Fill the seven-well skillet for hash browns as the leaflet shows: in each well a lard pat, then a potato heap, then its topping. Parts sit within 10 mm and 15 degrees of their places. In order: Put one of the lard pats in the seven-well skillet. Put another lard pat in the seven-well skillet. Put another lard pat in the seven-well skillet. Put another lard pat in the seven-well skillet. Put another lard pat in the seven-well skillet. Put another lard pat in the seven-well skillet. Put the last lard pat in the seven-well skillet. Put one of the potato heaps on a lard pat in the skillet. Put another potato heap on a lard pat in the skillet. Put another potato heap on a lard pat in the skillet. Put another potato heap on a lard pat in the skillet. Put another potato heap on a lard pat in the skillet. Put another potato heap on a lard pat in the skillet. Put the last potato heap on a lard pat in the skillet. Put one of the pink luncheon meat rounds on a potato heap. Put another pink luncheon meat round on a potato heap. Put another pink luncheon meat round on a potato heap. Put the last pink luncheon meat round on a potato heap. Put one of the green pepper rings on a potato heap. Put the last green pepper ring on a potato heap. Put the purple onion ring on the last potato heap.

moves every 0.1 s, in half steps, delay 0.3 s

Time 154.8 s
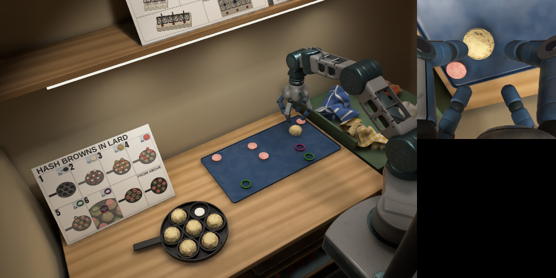C541 R568727538500600500418500557065t500458658i542500658m500542658r458500657e604647477

R512562499500506500500e506526505
R507560500
R503548500
R500530500
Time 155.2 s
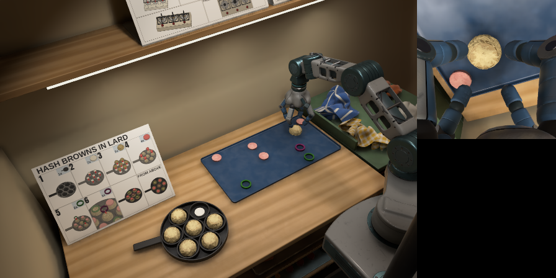C541 R571736538500600499421500561065t500458658i542500658m500542658r458500657e605649478

R499516498
R500506500
hold
hold
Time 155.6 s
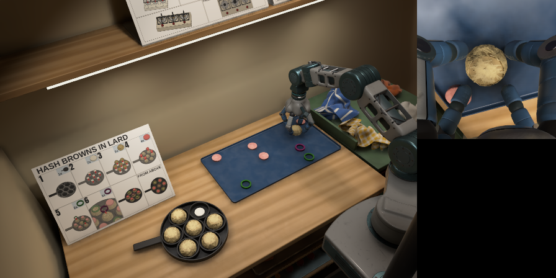C541 R572745538500600499421501561065t500458658i542500658m500542658r458500657e605654479

Rt500506500i494500500m500494500r505500500
Rt500512500i488500500m500487500r512500500
Rt500512500i488500500
Rt500506500i493500500m500494500r511500500
Rt500501500i499500500m500499500r505500500
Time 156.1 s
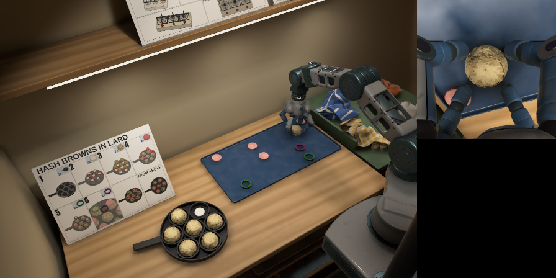C541 R572745538500600499421500561063t500459658i541500658m500541658r459500657e605654479

Rt500504498i496500498m500495498r502500499
Rt500507497i490500496m500489496r507500497
Rt500511496i485500494m500484494r512500495
Ri485500495m500484494r514500495
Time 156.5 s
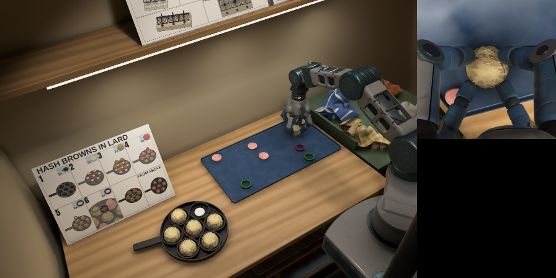C541 R572745538500600500421500561046t500468658i533500658m500533658r469500658e605654479

Rr513500495
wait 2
R500490500
R499480498
R496462495
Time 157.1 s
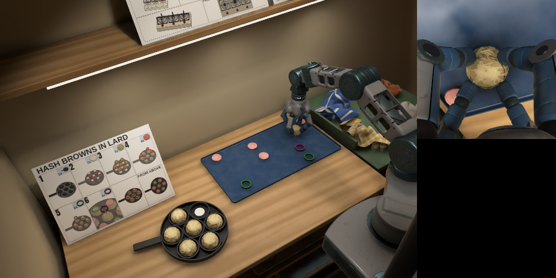C541 R572745538500600500421500561043t500470657i531500657m500531658r470500657e605654479

R489446488
R467440467
R446446445500498500500
R431460432e480474458
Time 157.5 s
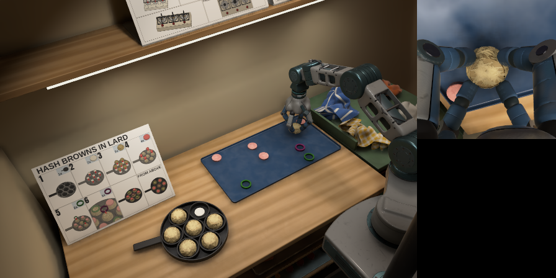C541 R571741537500600500421500561043t500470657i531500657m500531658r470500657e605652478

R426478428500498500500
R425490426499496498500
R423496425
R423500425500496500500
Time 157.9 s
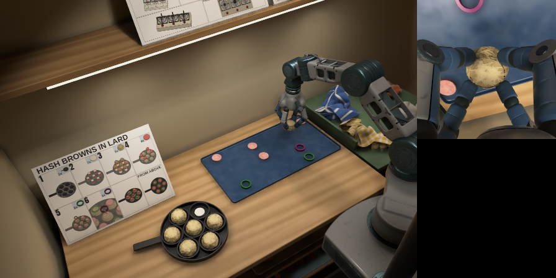C541 R561730527500600500420500561043t500470657i531500657m500531658r470500657e602644471

R423500425
R423500425498496501500
R422500423e461506474
R423500425500496500500
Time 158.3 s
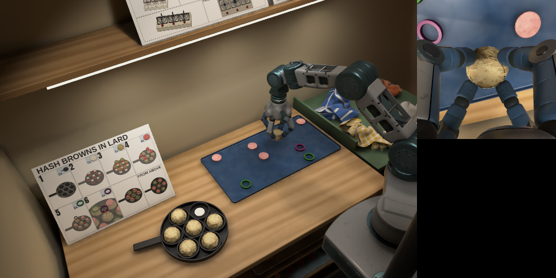C541 R545729511500600500419500559043t500470657i531500657m500531658r470500657e594641464

R425498426500496500500
R423500425498496501500
R423500425498496501500
R423500425
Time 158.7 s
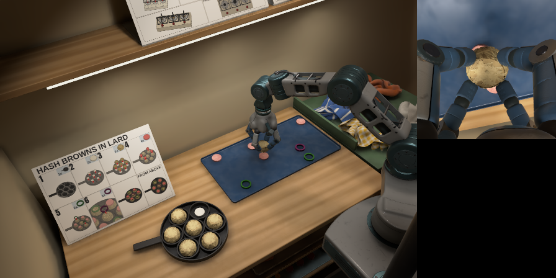C541 R528729495500600500418500557043t500470657i531500657m500531658r470500657e586641457

R422500423500496500500
R423500425500496500500e445514471
R425498426500496500500e445520471
R425500426e442522471
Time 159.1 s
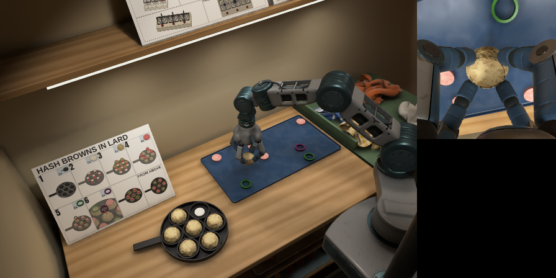C541 R512729479500600500416500555043t500470657i531500657m500531658r470500657e575642452

R423500425501496502500e441516466
R422500423e440522465
R423498425498496501500
R425502426498496501500
